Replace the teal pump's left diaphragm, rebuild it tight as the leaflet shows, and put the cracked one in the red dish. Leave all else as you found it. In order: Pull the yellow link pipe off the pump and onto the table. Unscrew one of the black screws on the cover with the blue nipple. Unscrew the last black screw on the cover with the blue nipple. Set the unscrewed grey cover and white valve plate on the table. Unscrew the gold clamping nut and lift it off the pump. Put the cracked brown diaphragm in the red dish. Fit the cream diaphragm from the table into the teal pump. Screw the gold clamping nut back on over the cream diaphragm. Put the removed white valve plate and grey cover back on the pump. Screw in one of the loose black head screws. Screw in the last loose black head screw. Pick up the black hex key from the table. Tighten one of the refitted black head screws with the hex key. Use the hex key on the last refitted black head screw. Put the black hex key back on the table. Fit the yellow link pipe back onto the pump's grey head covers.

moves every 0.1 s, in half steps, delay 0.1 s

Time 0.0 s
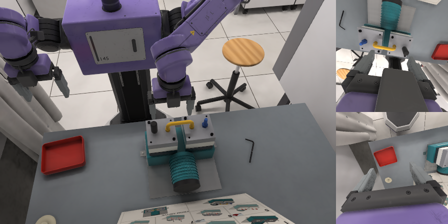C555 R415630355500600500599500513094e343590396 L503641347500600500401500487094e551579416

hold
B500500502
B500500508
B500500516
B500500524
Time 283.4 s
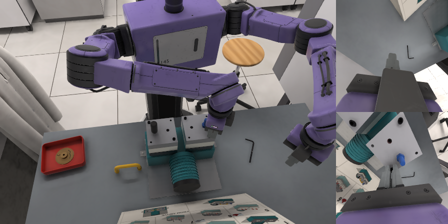C555 R536665343500600500542500591008e453597352 L590661318500600499428500570000e612613399

R501500503500658500500e521444541
R501500503500660500500
R501500503500660500500e526446548
R501502503500658500500
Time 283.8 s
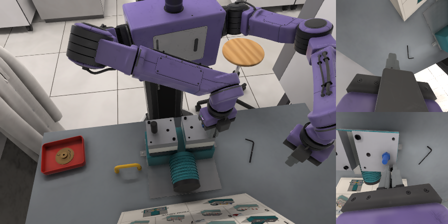C555 R536665343500600500597500524008e457587359 L590662318500600500428500570000e612613399

R501502503500658500500
R502502501501650498500e535456557
R502500501500610500500
R502500501500562500510
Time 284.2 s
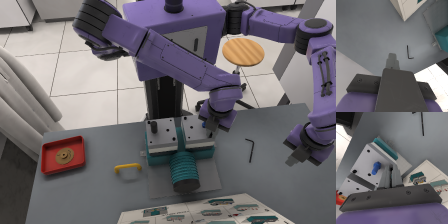C555 R536665343500600500580500440008e462578368 L590661318500600500428500570000e612613399

hold
R500500500
hold
hold
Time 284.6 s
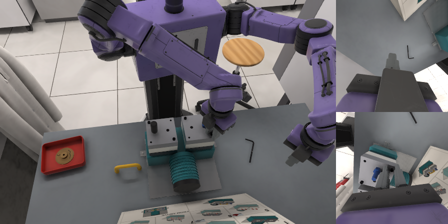C555 R536665343500600500561500421018e464577371 L590661318500600500428500570000e612613399

hold
R499500502500448500500
R499500502500400500500e471530457
R498500499500360500500
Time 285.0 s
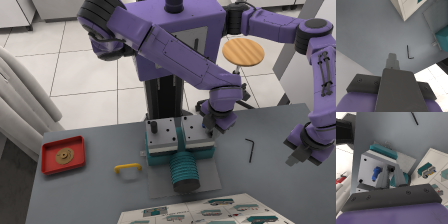C555 R536665344500600500570500429018e464577371 L590661318500600499428500570000e612613399

R499500497500346500500e462552439
R499500497500342500500
R500500500500342500500e470558445
R500500500500342500500
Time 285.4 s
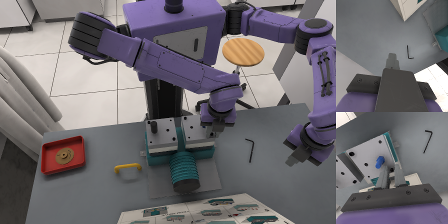C555 R536665343500600500600500507018e458584362 L590661318500600499428500570000e612613399

R500500500498342499500e477562454
R498500499498342499500
R500500500500342500500e484564462
R500500500499342502500e488566464
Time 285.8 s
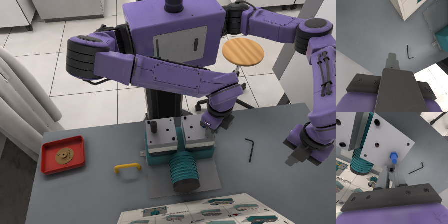C555 R536665343501600500557500582018e454594354 L590662318500600499428500570000e612613399

R500500500499342502500
R501500498498342499500e493566471
R500500500500340500500
R500500500500340500500e496566478
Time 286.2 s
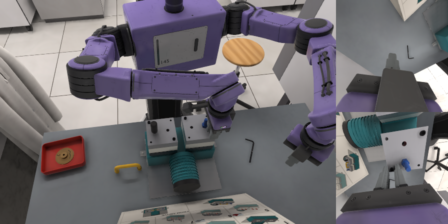C555 R536665344500600500472500596018e452604349 L590661318500600499428500570000e612613399

R500500500498340499500
R500502500498342499500e502566483
R500500500498342499500
R500500500499342502500e508566489
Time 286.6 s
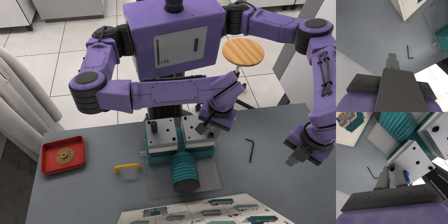C555 R536665343501600500407501538018e452614345 L590661318500600499428500570000e612613399

R500500500499342502500
R500502500497342501500e511570492
R500502500498342499500
R500500500500340500500e514570499
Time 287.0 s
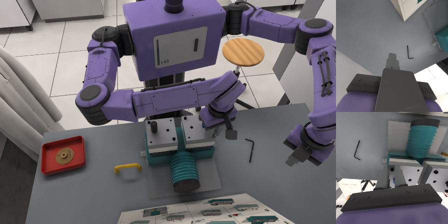C555 R536665343500600500413500451018e454625344 L590661318500600499428500570000e612613399

R498500499500348500500
R500500500500390500500
R500500500500440500482
hold
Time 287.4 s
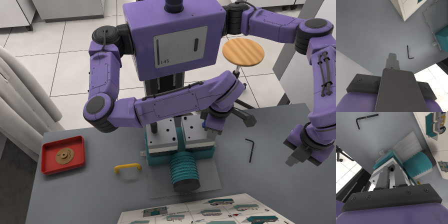C555 R536665343500600500471500404013e456635344 L590662318500600499428500570000e612613399

hold
hold
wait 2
R500500500500550500500
R500500500500600500500e489464499
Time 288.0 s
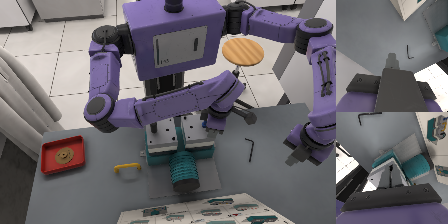C555 R536665343500600500476500403008e456636344 L590661318500600499428500570000e612613399

R500500500500638500500
R499500502500652500500e486438501
R499500502500658500500e489436503
R499500502502660501500
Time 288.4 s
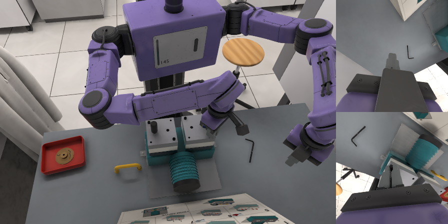C555 R536665343501600500423500436008e454628343 L590661318500600499428500570000e612613399

R499500502502660501500e491436509
R499500502502658501500
R501500503502658501500e495438513
R501500503502658501500
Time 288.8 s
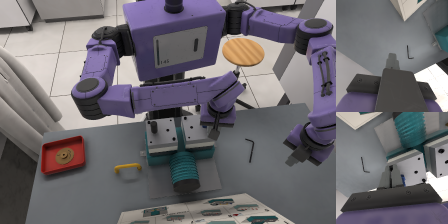C555 R536665343500600500402501520008e452618345 L590662318500600500428500570000e612613399

R501500503500660500500e500440518
R501500503500660500500
R502500501500660500500e504440522
R502500501501658498500
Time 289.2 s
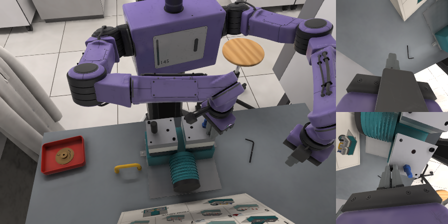C555 R536665343500600499455501589008e452607347 L590662318500600500428500570000e612613399

R502500501501658498500e509438530
R502500501501658498500e512438533
R502500501503660499500
R502500501503660499500e518442539
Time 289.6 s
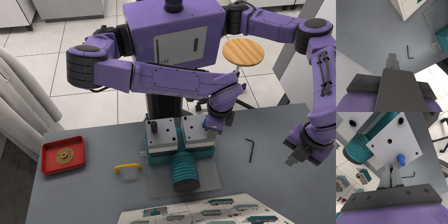C555 R536665343500600499541500591008e453597352 L590661318500600500428500570000e612613399

R502500501502660501500
R502500501500658500500e524444544
R502500501500658500500
R500500500500658500500e529448552
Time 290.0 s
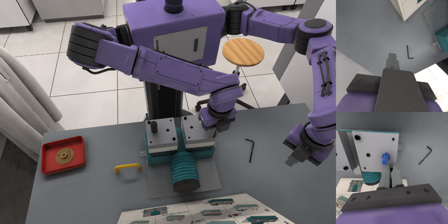C555 R536665343500600500597500524008e457587359 L590661318500600500428500570000e612613399

R500502500500658500500
R500502500500650500500e536456556
R500500500500610500500
R500500500500562500511
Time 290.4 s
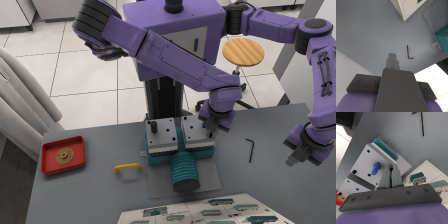C555 R536665343501600500580500440008e462579368 L590661318500600500428500570000e612613399

hold
R500500500
hold
hold
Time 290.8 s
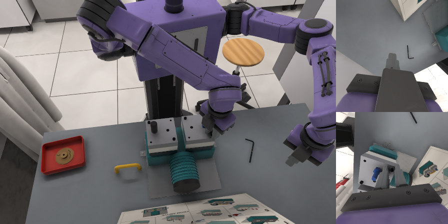C555 R536665343501600500561500421019e464577371 L590661318500600500428500570000e612613399

hold
R500500500500450500500e487516477
R500500500499400502500
R498500499499360502500e464544444
R498500499500346500500
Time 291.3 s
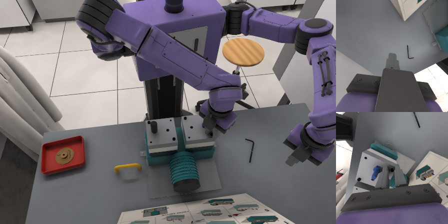C555 R536665344500600500577500436019e462578369 L590661318500600499428500570000e612613399

R498500499500342500500e465556443
R500500500500342500500
R500500500498342499500e473562449
R501500498498342499500
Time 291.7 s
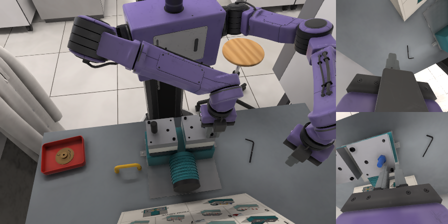C555 R536665344500600500598500518019e457587359 L590661318500600499428500570000e612613399

R500500500500342500500e480564457
R498500499500342500500
R500500500500342500500e488566464
R500500500500342500500
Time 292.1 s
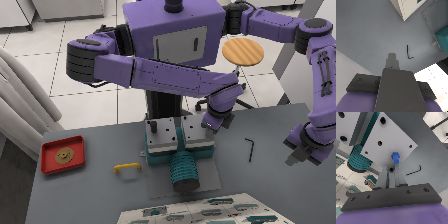C555 R536665344501600500548500588019e453597352 L590661318500600499428500570000e612613399

R500500500497342501500e495566472
R500500500497340501500
R500500500498340499500e501566478
R500500500500340500500
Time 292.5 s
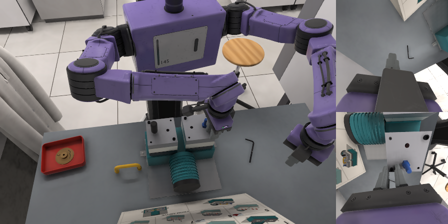C555 R536665344500600500461500592019e452607348 L590662318500600499428500570000e612613399

R500502500500342500500e500568482
R498502499498342499500
R500500500498342499500e507568488
R500500500497342501500
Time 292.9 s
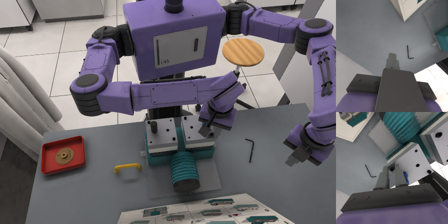C555 R536665344500600500404500527019e452617345 L590661318500600499428500570000e612613399

R500500500497342501500e514562494
R500500500499342502500
R500500500500340500500e516568500 Le499504497
R500500500500348500500
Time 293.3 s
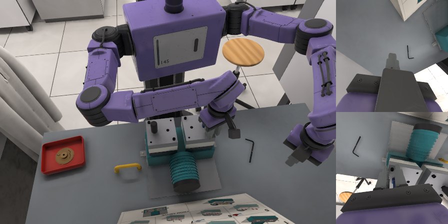C555 R536665343500600500419500442019e454627343 L590662318500600499428500570000e612614399

R500502500500390500500
R500502500500440500481
hold
hold
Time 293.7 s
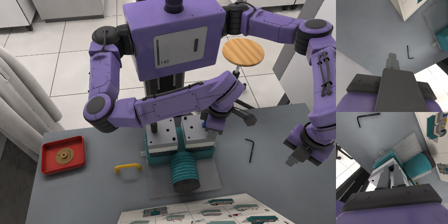C555 R536665343500600500474500404009e456635344 L590661318500600499428500570000e612614399

hold
hold
hold
R500500500500550500500e494484499
R500500500500600500500
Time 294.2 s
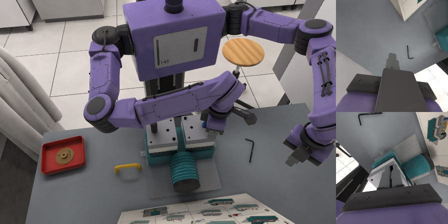C555 R536665343500600500475500403008e456635344 L590661318500600499428500570000e612614399

R500500500500638500500e485450499
R500500500500652500500
R500500500500658500500e489438503
R500500500500660500500
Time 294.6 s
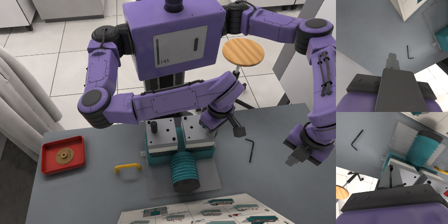C555 R536665343501600500416500445008e454629343 L590661318500600499428500570000e612613399

R500500500502660501500e491436509
R500500500502658501500
R500500500502658501500e495438513
R500500500500658500500
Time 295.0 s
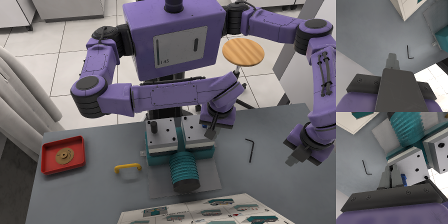C555 R536665343500600500405500531008e452618345 L590661318500600499428500570000e612614399

R502500501500660500500e500440518
R502500501500660500500
R502500501500660500500e504440522
R502500501500658500500
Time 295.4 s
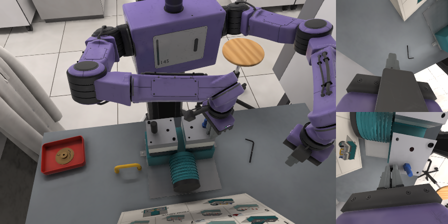C555 R536665343500600500465500594008e452607347 L590661318500600499428500570000e612614399

R502500501501658498500e507440529
R502500501501656498500
R502498501501638498500e510450528
R502498501502616501500
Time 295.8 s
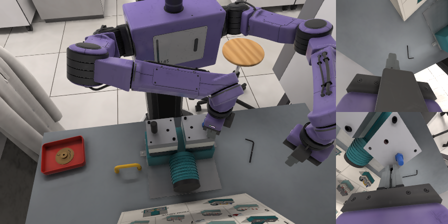C555 R536665343500600499551500586008e454597352 L590661318500600500428500570000e612614399

R502498501502600501500
R502498501500592500500e512466524
R502498501500590500500
R500498500500590500500
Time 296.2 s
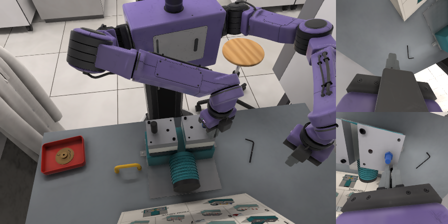C555 R536665343500600500590500544008e456590356 L590661318500600500428500570000e612614399

R500498500500590500500e513468527
R502498501500590500500
R500498500500590500500
R500498500500590500500e517470532
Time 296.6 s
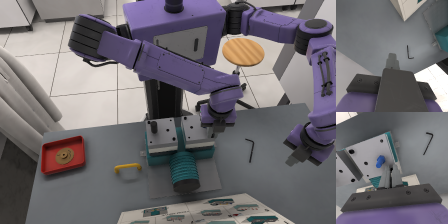C555 R536665343500600500600500495008e458585361 L590661318500600500428500570000e612614399

R500498500498590499500
R500498500498584499500
R500498500498560499500
R500498500500534500500
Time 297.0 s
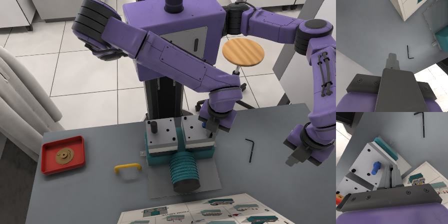C555 R536665343500600500585500448008e461580366 L590661318500600500428500570000e612614399

hold
hold
hold
hold
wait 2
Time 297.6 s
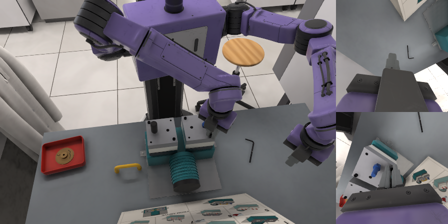C555 R536665343500600500580500440008e462579368 L590661318500600499428500570000e612614399

hold
R500496500
hold
hold
R500496500500500500511
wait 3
R499496502
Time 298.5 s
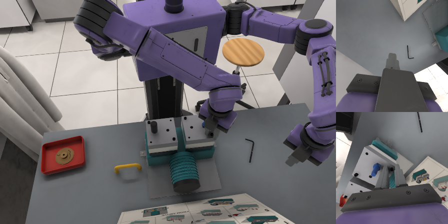C555 R536665343501600500580500440019e462579368 L590661318500600499428500570000e612614399

R499486502e494500499
R499468502e489494503 L499498502500498500500
R496448500e485488508 L498492504
R480442494e473484513 L493500512500494500531
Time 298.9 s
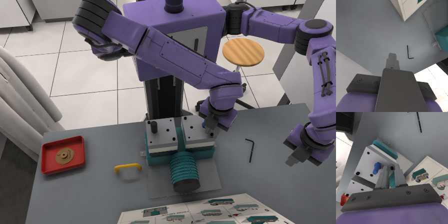C555 R536662343500600500580500440019e461578368 L590661318500600500428500569000e612614399

R456446488e455482512 L489516526500488500500
R430468483e434486508 L480542542500480500500
R404492476e417492503 L472570553500474500500
R402510475e417500499 L467590562500468500500
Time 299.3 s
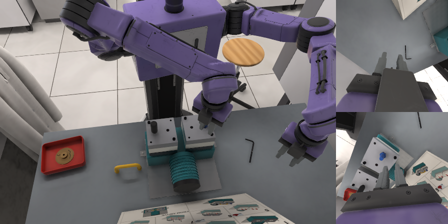C555 R529654341501600500580499440019e455576370 L588665323500600499423501564031e614614401

R416516480e430504499 L466602568502466501500
R443514488e453504500 L465606570502466501500
R470508493 L468604569502466501500
L471590562500470500500
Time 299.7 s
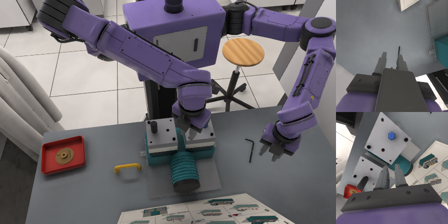C555 R516656338501600500580499440019e443576370 L582681333500600500412501548031e621617407

L476572549499478502500
L485548533499486502500
hold
L496510507502496501500
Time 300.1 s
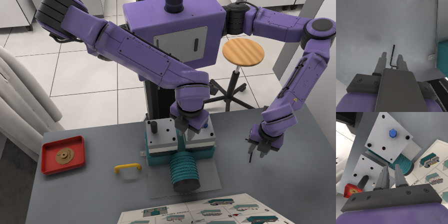C555 R515657338500600500580500440019e442576370 L579693341500600499407500537031e624620410

hold
hold
hold
hold
hold
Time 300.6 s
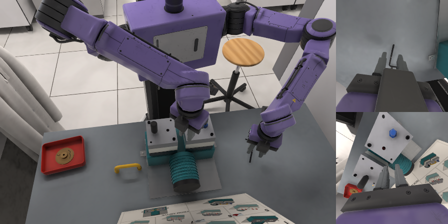C555 R515657338500600500580500440019e442576370 L579693341500600500407500536031e624620410

L499508502
L498520504e503516499
L500536504
L500546504
L501546503
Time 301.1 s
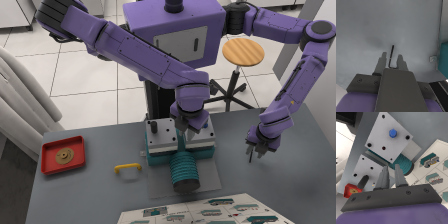C555 R515657338500600500580500440019e442576370 L578697341500600500407500536031e624622410

L499540502
L499526502
L499518502
hold
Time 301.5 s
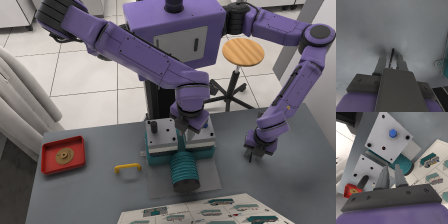C555 R515657338500600500580500440019e442576370 L578703342500600500407500536031e624625409

hold
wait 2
L500498500
L500498500500500500469
hold
